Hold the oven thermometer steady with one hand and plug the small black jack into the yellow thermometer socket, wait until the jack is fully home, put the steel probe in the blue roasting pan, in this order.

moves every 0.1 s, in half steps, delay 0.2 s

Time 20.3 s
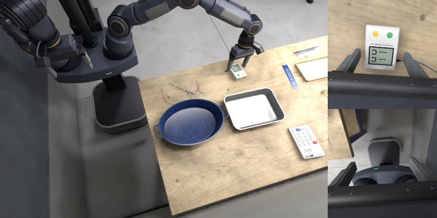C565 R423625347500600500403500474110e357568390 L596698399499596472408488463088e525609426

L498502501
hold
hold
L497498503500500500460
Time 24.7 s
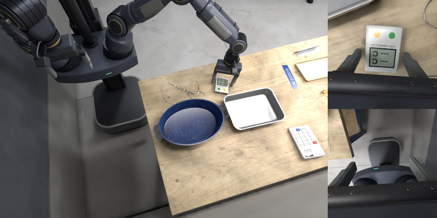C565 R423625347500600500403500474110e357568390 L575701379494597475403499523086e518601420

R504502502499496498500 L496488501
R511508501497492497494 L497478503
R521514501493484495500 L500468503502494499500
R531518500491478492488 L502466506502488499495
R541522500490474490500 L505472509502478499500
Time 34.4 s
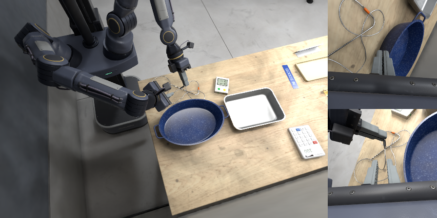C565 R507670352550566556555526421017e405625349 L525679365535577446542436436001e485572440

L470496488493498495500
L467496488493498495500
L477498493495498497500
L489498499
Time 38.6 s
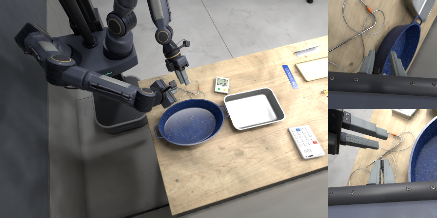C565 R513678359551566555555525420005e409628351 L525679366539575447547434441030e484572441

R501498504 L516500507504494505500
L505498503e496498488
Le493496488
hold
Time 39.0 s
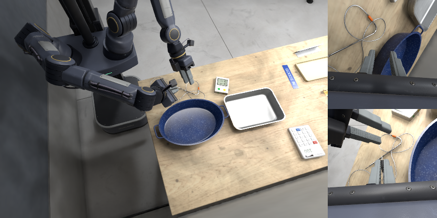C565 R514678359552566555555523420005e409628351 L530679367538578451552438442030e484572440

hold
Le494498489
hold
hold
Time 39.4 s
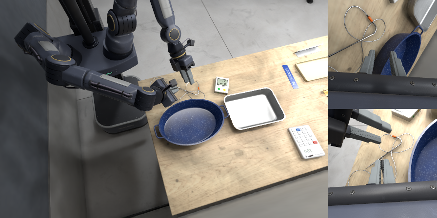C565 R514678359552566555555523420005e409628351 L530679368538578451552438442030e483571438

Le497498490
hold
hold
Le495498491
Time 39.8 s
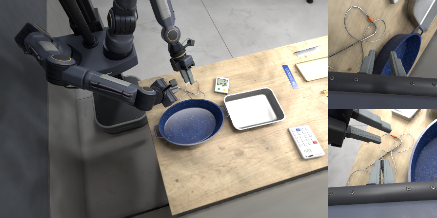C565 R514678359552566555555523420005e409628351 L530679368538578451552438442030e482571437

hold
hold
hold
L500498503500500500510
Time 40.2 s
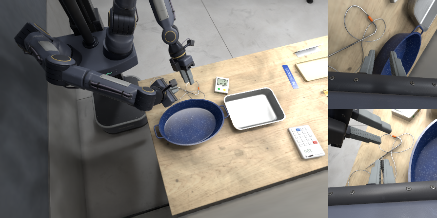C565 R514678359552566555555523420005e409628351 L530679368538578451552438441030e481570436

R505498506495500497500 L519502508505492509500
R514498514489500493500 L547504513510484518519e486500432
R525498521485500491500 L565502514513478523500e490506418
R530498524483500488500 L572506522516474526529
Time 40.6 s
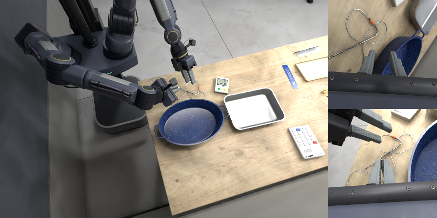C565 R515678360553566553556520419005e410627352 L533680368536581454557442442030e480570433

R527498524484500487500 L569506521511476527500
R525496521484500487500 L569506518510476528511
R520498518488500492500 L565508517510476528500
R513498513491500495500 L564512518507476528510
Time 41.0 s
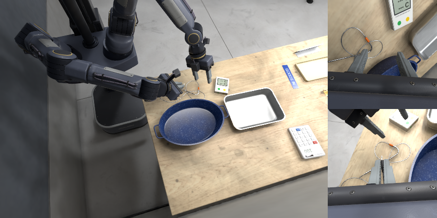C565 R520678364557568546557508418005e411625354 L546681371528590467574458448059e480573416

R505498506 L563516521506476529500
L560520520504476527508
L556524519504478527500
L552524517501480527503
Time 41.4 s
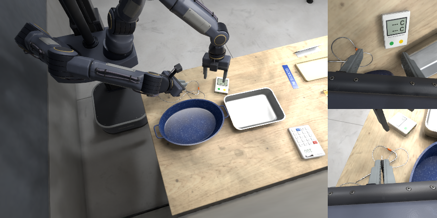C565 R524678366560568541557500418005e413623357 L561684375513596477589478460078e489583402

R497498503 L544518516499482521500
L530512512500488513500
L512504506499494506500
hold
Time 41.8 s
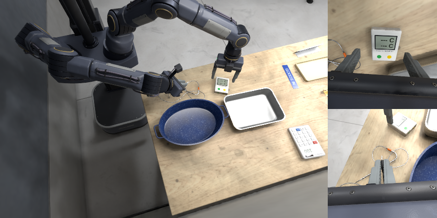C565 R524678366560568541557500418005e413623356 L573690378497598480597498475089e503597397

hold
L497506500500500500500
L498516501
L498526501
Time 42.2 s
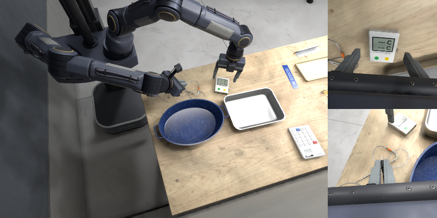C565 R524678366560568542557500418005e413623356 L574690379495598480597500477089e506599397

L497532500499498498500
L497534500
L498530501
L497522503
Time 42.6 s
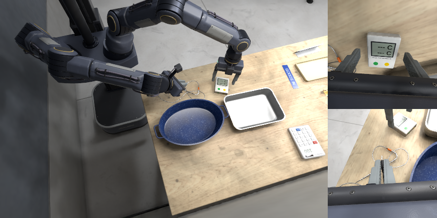C565 R524678366560568542557500418005e413623356 L575697378495598480598500478089e507602396

L496514501
L497504500
hold
L498498501
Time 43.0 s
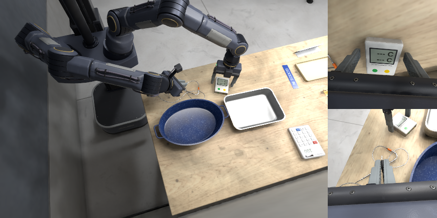C565 R524678366560568542557500418005e413623356 L575701378496598480598500478089e509604395

L497498503500500500460
L497498503500500500460
L498496501500500500460
hold
L498498501500500500460
L496498501500500500460
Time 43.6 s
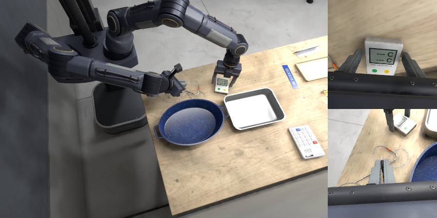C565 R524678366560568542557500418005e413623356 L575701378495598480598500478082e509605395

L496496501500500500490
L497488503500500500490
L497476503500502500490
L494458502500504500500
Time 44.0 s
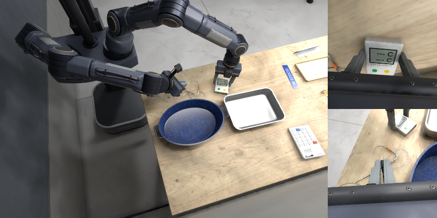C565 R524678366560568542557500418005e413623356 L574701378495598480598500478067e509604395

L488446502500510500500
L477446503500518500500
L465452505500526500500
L454466507500532500500e474468506
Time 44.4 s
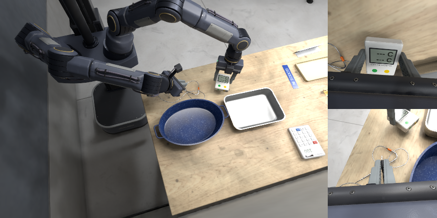C565 R524678366560568542557500418005e413623356 L574694379494598480597500475067e507600396

L445480509500538500500
L439492508500538500500
L435496509500538500500
L434496507500538500500
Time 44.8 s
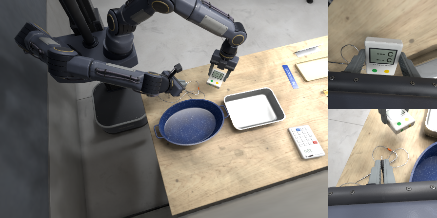C565 R524678366560568542557500418005e413623356 L563687380490598482587500450067e501593399

L435496509500538500500
L438496509500536500500
L442498508500532500500
L457498507501524502500
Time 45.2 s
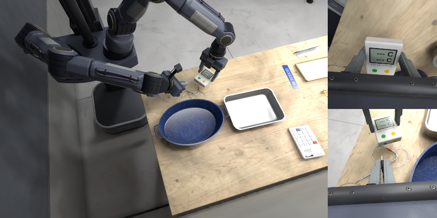C565 R524678366560568542557500418005e413623356 L550687382486598485570500428067e495586403

L471498506501516502500
L484496503498508501500
hold
L497498503500500500500
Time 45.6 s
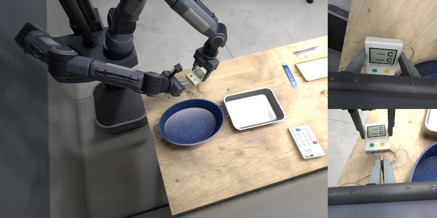C565 R524678366560568542557500418005e413623356 L543687383483598488557500418067e492582406

hold
hold
R498502501
R500506503
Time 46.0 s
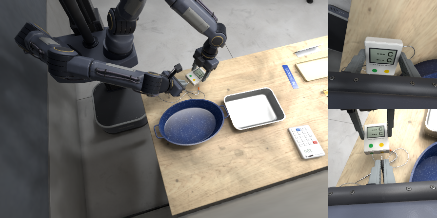C565 R524678366560568542557500418005e413623356 L542687383483598488557500418067e491582406

R502514506
R504520507500500497500
R506524508
R506520508
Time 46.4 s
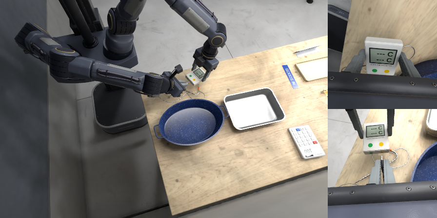C565 R525679367560568542557500418005e413624357 L542687383483598488557500418067e491582406

R508514509
R506508508
R505502506
hold
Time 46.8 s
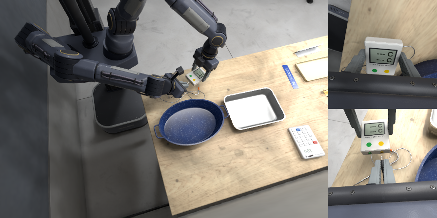C565 R527684368561568542557500418005e415628357 L542687383483598488557500418067e491582406

R500498503
hold
hold
hold
R498498504
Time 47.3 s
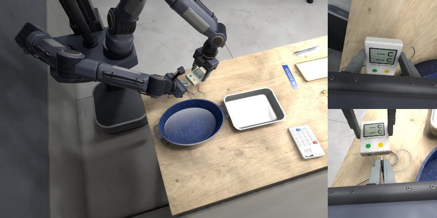C565 R528685369561568542557500418005e416629358 L542687383483598488557500418067e491582406

R498500504
R502500506
R504500507
R506498508
R506498508
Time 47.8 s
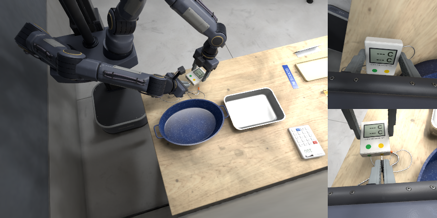C565 R529685369561568542557500418005e417629359 L542687383483598488557500418067e491582406

R508498509 L497496500
R508498509
R506498511
R506498511
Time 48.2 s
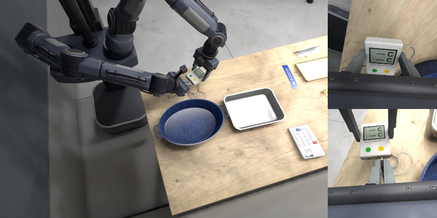C565 R530685370561568542557500418005e419630360 L543687383483598488557500418067e491582406

R509498511
R510498512
hold
hold
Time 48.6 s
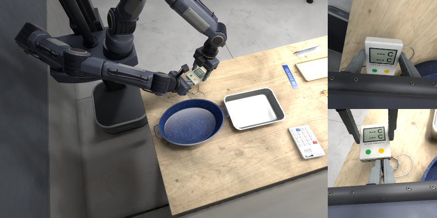C565 R532685371560568541557500418005e420631362 L543687384484598489558500418067e491582406

R495498504
R491498502
R489498499
R490498498
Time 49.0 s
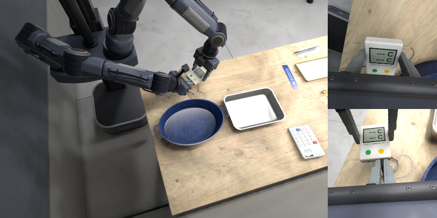C565 R532685371561568541557500418005e420631362 L543687383484598488558500418067e491582406

R492498499
hold
R496498501
R498498501
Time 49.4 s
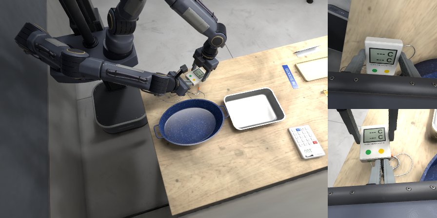C565 R531685371561567542557500418005e419630361 L542687383482598488557500418067e491582406

hold
R497498503
hold
hold
R497498503500500500514
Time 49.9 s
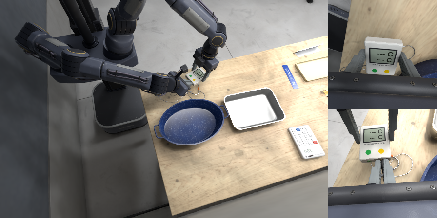C565 R531685371561567542557500418005e419631361 L542687383483598488557500418067e491582406

R497498503500500500513
hold
hold
hold
hold
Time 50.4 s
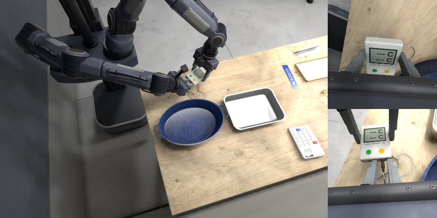C565 R531685371561568542557500418019e419631361 L542687383483598488557500418067e491582406

R496492501
R494484499
R485470491500502500500 L500498503
R473458483498506501500 L505498506
R455450470497512505500 L517496512500494500500
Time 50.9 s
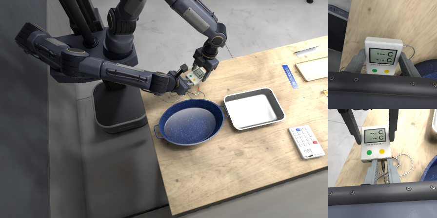C565 R531684371561568542557500418018e419630361 L542687383483598488557500418067e491582406

R435450458496520508500 L531496516500488500500
R415456453495524509500 L545498520499480498500
R400468460495524509500 L555498520499472498500
R391478468495526509500 L560498520500466500500
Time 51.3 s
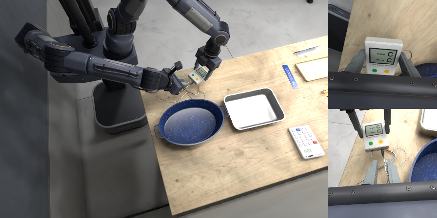C565 R524676366562570537551500414018e410617357 L545687384483598488560500420067e494583406

R386486474496526511500 L563498521500464500500
R387490481497526513500 L562498519499464498500
R384492481497526513500 L563496521500464497500
R385492483499526511500 L562496522500464497500
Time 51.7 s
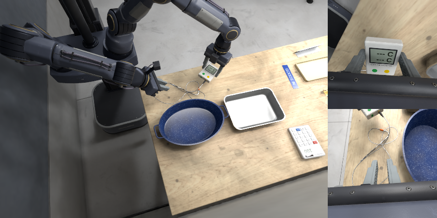C565 R503670358563575522534499406018e391597356 L557687388486598485575501434067e500589404

R382492482499526511500 L563498521500464500500
R384492484499524511500 L562498519500464500500
R382492482500524513500 L562498519499464498500
R382492482500526513500 L560500520499464498500
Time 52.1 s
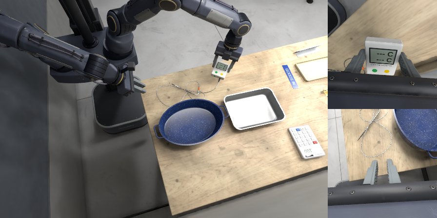C565 R479668354560580509514500401018e373583363 L572687392491598482590500457067e507596403

R385490483500526513500 L558504520499464498500e534546501
R382490482500526513500 L556514519500466500500
R382492482500524513500 L548526518502468499500
R380492482502526512500 L538536515500474497500
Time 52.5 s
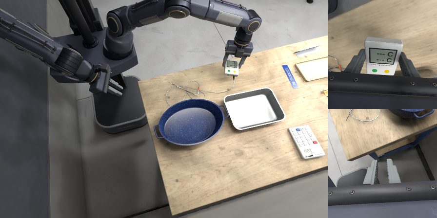C565 R451666350553585496492500400018e357574374 L587687396497598480599500486067e515605404

R381492484503526513500 L523542509499482498500
R384492484503526513500 L512540506499490498500
R380490482504526512500 L505536503
R382490482504526512500 L498522501
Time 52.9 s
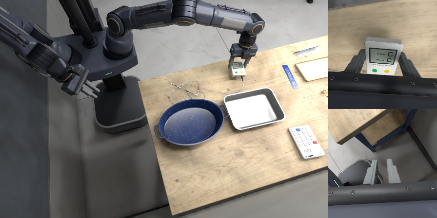C565 R426665347544589488474500404018e343570386 L595695399501598480600500504067e520614405

R386492484504524512500 L496512501
R405494487503520510500 L497504500
R433494490504514507500 L498500501
R461496493501508504500 L498500501500500500523
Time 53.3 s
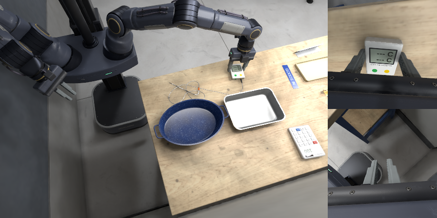C565 R401663343534593484456500410018e330570398 L596701399501598480600500506067e522617404

R482498497
hold
hold
R498498501 L498498501
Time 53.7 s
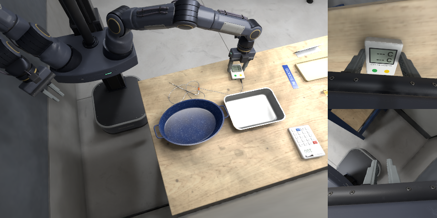C565 R392663342530594483450500414018e327570402 L596701399501598479600500506067e522617405

hold
hold
hold
hold
